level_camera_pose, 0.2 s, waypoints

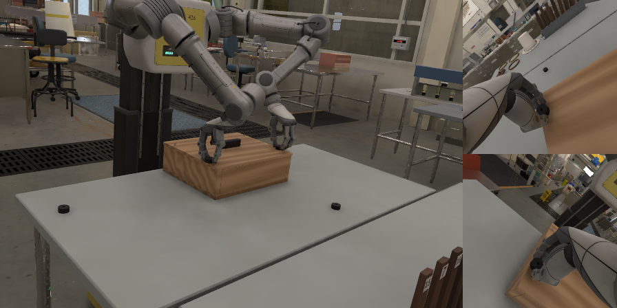R -25 404 1245, -2 100 1, -74 -3 68, 22, tips 15 31 135, 26 68 136, 7 70 136, -10 44 66. L 215 404 1464, 2 100 -2, -73 3 69, 21, tips 16 -32 134, 26 -70 136, 6 -68 135, -10 -44 65. Base. Camera 529, 3 30 95, 99 -10 0
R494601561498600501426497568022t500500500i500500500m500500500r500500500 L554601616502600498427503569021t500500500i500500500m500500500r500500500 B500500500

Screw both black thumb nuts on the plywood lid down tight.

R494601561498600502462497592007t500505499i499496499m500498499 L554601616501600497462503592006t500496499i499505499m500502500
